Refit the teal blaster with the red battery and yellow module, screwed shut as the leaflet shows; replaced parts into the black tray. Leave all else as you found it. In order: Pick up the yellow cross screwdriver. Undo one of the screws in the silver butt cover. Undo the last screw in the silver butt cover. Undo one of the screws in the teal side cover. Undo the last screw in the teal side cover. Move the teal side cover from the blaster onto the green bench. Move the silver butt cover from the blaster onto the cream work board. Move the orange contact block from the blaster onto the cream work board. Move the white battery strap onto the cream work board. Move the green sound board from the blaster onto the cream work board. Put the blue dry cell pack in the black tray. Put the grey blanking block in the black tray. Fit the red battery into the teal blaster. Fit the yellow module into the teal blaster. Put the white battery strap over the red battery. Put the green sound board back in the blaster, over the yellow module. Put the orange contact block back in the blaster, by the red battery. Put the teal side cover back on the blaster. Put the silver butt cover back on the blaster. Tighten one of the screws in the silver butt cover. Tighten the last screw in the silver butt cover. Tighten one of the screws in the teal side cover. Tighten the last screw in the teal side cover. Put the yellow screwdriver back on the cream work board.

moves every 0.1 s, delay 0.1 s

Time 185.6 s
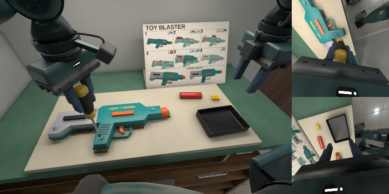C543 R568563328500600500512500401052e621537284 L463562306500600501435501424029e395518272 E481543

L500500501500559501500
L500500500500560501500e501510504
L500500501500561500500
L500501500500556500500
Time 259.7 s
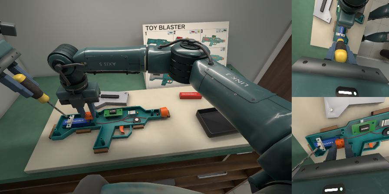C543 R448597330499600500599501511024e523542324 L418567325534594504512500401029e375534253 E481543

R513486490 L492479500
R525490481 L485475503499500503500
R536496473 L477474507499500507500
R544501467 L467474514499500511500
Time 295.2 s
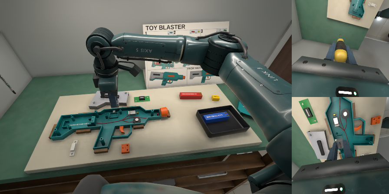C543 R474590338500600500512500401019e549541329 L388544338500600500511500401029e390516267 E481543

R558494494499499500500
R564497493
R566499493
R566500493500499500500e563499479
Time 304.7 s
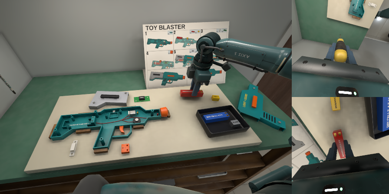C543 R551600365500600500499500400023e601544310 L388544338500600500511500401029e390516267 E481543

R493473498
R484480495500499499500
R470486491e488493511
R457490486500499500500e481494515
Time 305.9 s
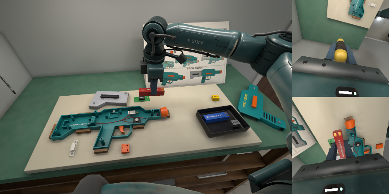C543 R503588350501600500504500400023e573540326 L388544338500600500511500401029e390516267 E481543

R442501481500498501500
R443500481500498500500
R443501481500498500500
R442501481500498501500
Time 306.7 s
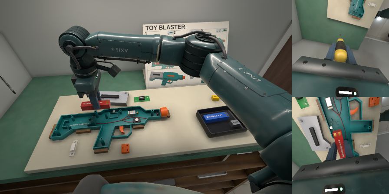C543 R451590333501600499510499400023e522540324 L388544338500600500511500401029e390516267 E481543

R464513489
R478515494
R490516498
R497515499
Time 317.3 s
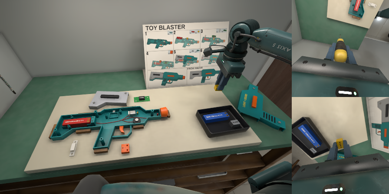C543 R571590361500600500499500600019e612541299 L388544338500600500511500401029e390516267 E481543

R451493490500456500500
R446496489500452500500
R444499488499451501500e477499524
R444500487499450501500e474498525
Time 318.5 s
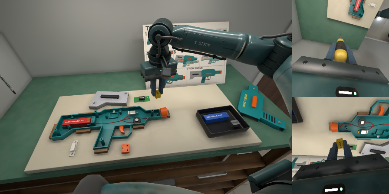C543 R506588347500600499410500456019e577541325 L388544338500600500511500401029e390516267 E481543

R445503488500450501500
R445504488500451501500
R449507489500454501500
R455509490501459501500
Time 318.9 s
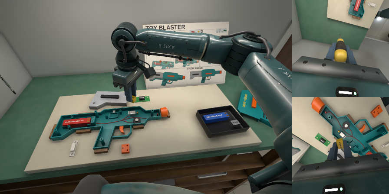C543 R480590342501600499471499404019e550542329 L388544338500600500511500401029e390516267 E481543

R467513493501470501500
R479516495500480501500
R490518497500490501500
R497518499
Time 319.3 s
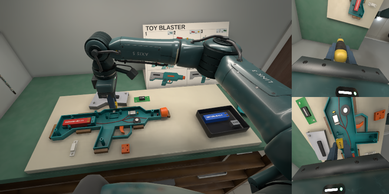C543 R467596339500600499510499401019e541545329 L388544338500600500511500401029e390516267 E481543

R500516500500500500500
R501511500
R500505500
hold
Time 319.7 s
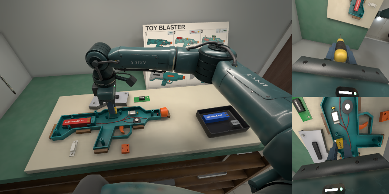C543 R467602339500600499511499401019e541547329 L388544338500600500511500401029e390516267 E481543

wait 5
R500502500
R500503500
R500504499
R500503499
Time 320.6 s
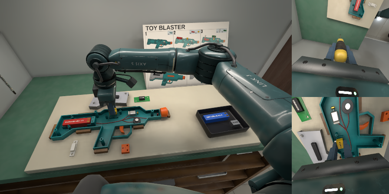C543 R467602339500600500511500401019e541548329 L388544338500600500511500401029e390516267 E481543

R500504499501500500500
R501504500
R501505500
R500504500
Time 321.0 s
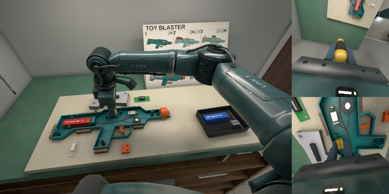C543 R467604339500600500511500401019e541548329 L388544338500600500511500401029e390516267 E481543

hold
R500501500
hold
R500500500
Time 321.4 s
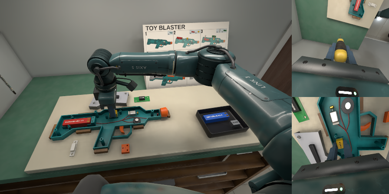C543 R467605339500600500511500401019e541549329 L388544338500600500511500401029e390516267 E481543

hold
R500501500
R500502500
R500503500
R500503500
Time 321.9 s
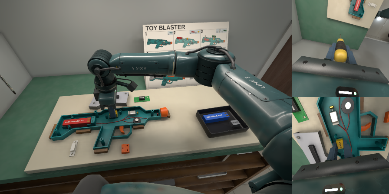C543 R467606339500600500511500401019e541549328 L388544338500600500511500401029e390516267 E481543

R500503500
R500503500
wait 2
R500501500
R500500501500500500510
R500500501500500500504
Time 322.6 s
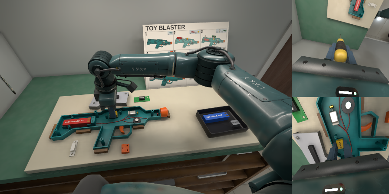C543 R467606339500600500511500401019e541549328 L388544338500600500511500401029e390516267 E481543

hold
hold
hold
R500497500
R500493500
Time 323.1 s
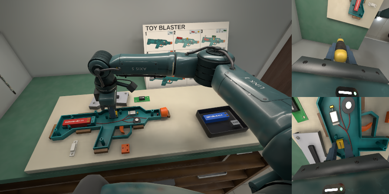C543 R467606339500600500511500401023e541549328 L388544338500600500511500401029e390516267 E481543

R500487500
R500483500
R500482500
R499483499500499500503
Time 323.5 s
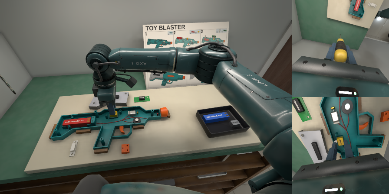C543 R467600339500600500511500401023e541546329 L388544338500600500511500401029e390516267 E481543

R496484496500494500500
R492486490500486500500
R485491481500474500500
R478496473500464500500
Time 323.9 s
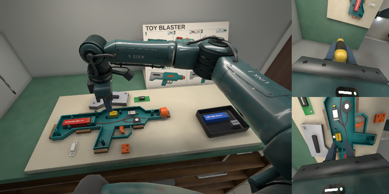C543 R463594335500600500531500405026e538543328 L388544338500600500511500401029e390516267 E481543

R472499467500456500500
R470501464500452500500
R469502462500450500500
R470502463500450500500
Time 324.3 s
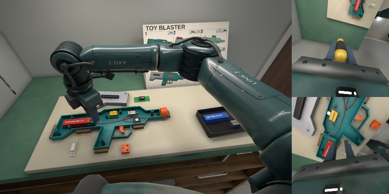C543 R453594322500600500579500439026e529543326 L388544338500600500511500401029e390516267 E481543

R472502466500454500500
R475504469500458500500
R481509477500469500500
R488513485500480500500
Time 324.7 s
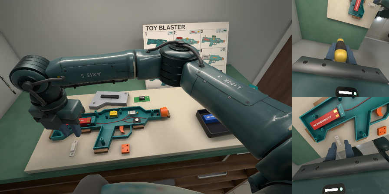C543 R441596308500600501600500499026e516543321 L388544338500600500511500401029e390516267 E481543

R495511493500490501500
R498507498
R500507500
R500508500
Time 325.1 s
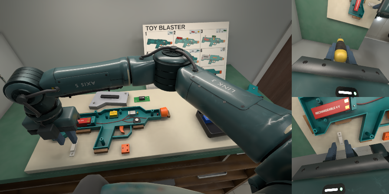C543 R439600305500600501599500512026e512545320 L388544338500600500511500401029e390516267 E481543

hold
R500502501
hold
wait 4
R501503499
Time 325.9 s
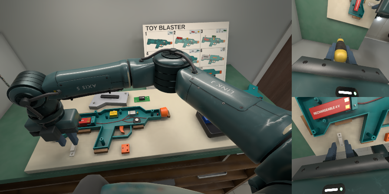C543 R439602306500600501599500511026e513546320 L388544338500600500511500401029e390516267 E481543

R501508499499500499500
R500513499
R500515499
R500512499500501500500
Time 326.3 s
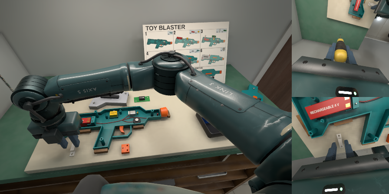C543 R439607305500600500599500511026e512549319 L388544338500600500511500401029e390516267 E481543

R500507500
R500503500
hold
hold
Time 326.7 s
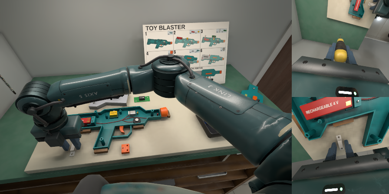C543 R439609305501600500599499510026e512550319 L388544338500600500511500401029e390516267 E481543

R500500500500500500474
hold
hold
hold
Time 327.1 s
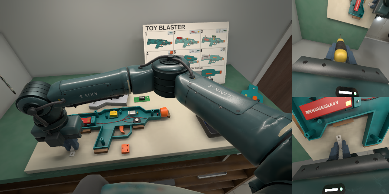C543 R439609305501600500599499510012e512550319 L388544338500600500511500401029e390516267 E481543

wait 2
R500496500
R500492500
R500487500
R500483500
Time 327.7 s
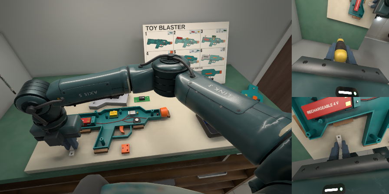C543 R439606305500600500599500510011e512548319 L388544338500600500511500401029e390516267 E481543

R500476500
R500472501
R498476506
R495485513
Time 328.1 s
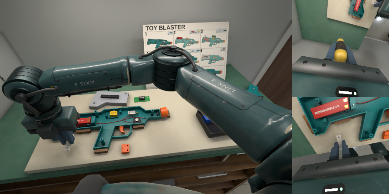C543 R439596306500600500599500510011e512543320 L388544338500600500511500401029e390516267 E481543

R490494524500499500500
R485499534
R483502539
R483504538501500501500
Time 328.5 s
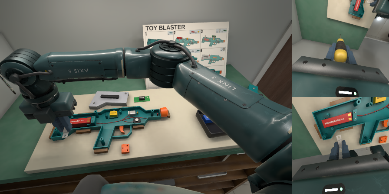C543 R434594317501600499599499511011e508541317 L388544338500600500511500401029e390516267 E481543

R487508529
R492512519
R496511509
R499506503
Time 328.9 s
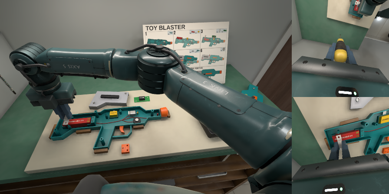C543 R430597328500600500599500511011e503543314 L388544338500600500511500401029e390516267 E481543

R500502500
hold
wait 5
R500501500
R500502500500499500500
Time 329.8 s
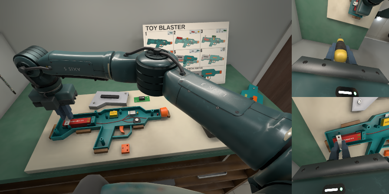C543 R430598328500600500599500511011e503543314 L388544338500600500511500401029e390516267 E481543

R500503500
R500503500
R500504500
R500505500
